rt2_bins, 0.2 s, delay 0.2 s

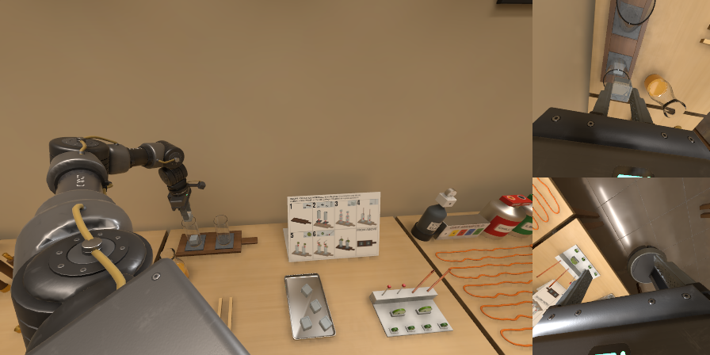R 504 -394 383, 0 0 -100, -86 -50 0, 110. L 335 695 229, 0 0 -100, -70 -72 0, 31. Base. Head 41 37. Camera 115 59 857, 60 53 -60, 66 -75 0

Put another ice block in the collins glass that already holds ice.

0 128 128 128 128 128 128 0 128 129 127 128 128 128 197 128 128 128 128 128
